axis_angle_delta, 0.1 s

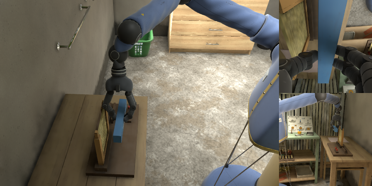R 723 321 267, -12 36 -93, -96 -28 2, 26, tips 0 -24 176, 15 25 177, -15 25 177. Base. Camera 417 983 1023, 24 -72 -65, -95 -32 0

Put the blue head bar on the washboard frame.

position: 1.7 0.5 4.5; rotation: -0.38 0.92 0.09 0.3; gripper: 1.1; thumb: 0.0 2.0 -0.7; index: 0.0 -1.5 -0.5; middle: 0.0 -1.6 -0.5
base: 0.0 0.0 0.0
